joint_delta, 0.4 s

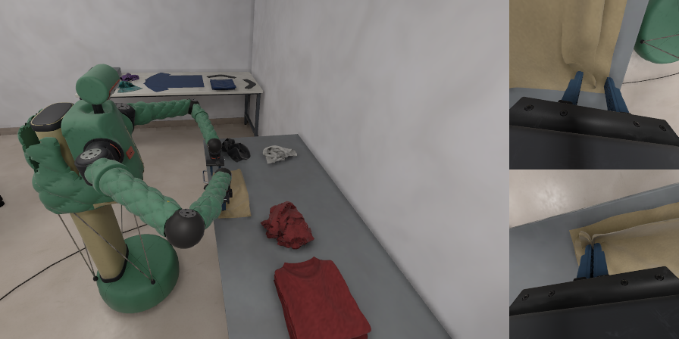R joints 98 53 -115 127 81 -72 74, 592 -211 839, 0 0 -100, -1 100 0, 2. L joints 76 47 -92 127 -106 85 -16, 580 132 815, 0 0 -100, -99 11 0, 38. Torso joints 628. Base. Camera 492 -1208 1814, 20 79 -58, 98 -21 5

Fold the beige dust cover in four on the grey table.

R500500500500500500500498 L499501499500497500500487 B500500500
